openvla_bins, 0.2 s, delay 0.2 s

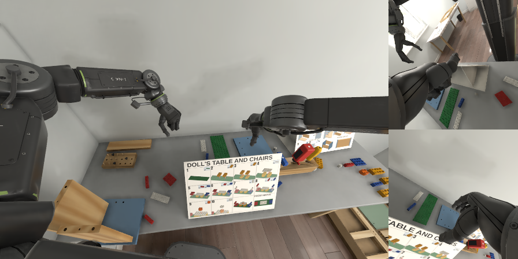R 200 18 499, -1 69 72, 12 -72 69, 65, tips 13 1 104, 17 77 105, 3 79 105, -11 80 102, -23 80 90. L -94 4 577, -1 68 73, -82 -43 38, 0, tips 62 -73 57, 17 -35 53, 3 -43 56, -8 -32 49, -17 -31 46. Base. Camera 1532, 0 -68 -73

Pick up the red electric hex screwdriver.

163 122 133 128 146 147 201 128 128 128 128 128 128 128 128 128 128 128 128 128 128 128 128 129 129 128 128 128 0 128 128 128 128 128 128 128 128 128 128 128 128 128 128 128 128 128 128
